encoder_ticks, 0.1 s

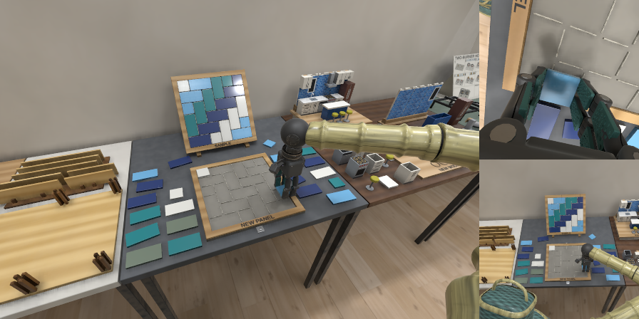R joints 101 63 74 120 -89 -82 -41, 633 -293 54, 0 0 -100, 99 12 0, 47. Torso joints 624. Base. Camera 135 -19 624, 76 -16 -63, -21 -98 0
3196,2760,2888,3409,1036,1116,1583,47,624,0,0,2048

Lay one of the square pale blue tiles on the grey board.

3193,2746,2886,3400,1037,1127,1597,38,624,0,0,2048
